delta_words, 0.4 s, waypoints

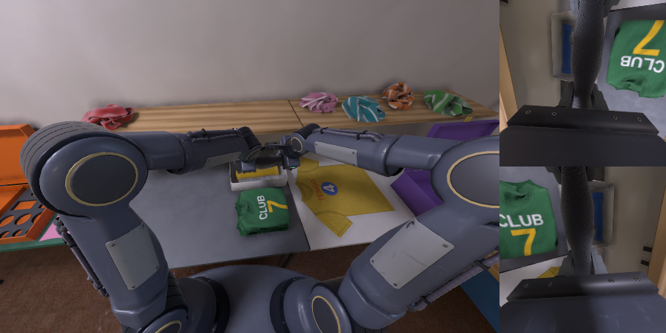R 122 484 473, -17 86 48, -11 -50 86, 30. L -3 484 457, 4 86 50, 11 50 -86, 30. Base. Head 0 48. Camera 774, 0 74 67, 100 0 0

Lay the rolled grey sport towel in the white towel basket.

R left 1 down 95 near 1 close 1 L left 1 down 94 close 1 B500500500 E501500
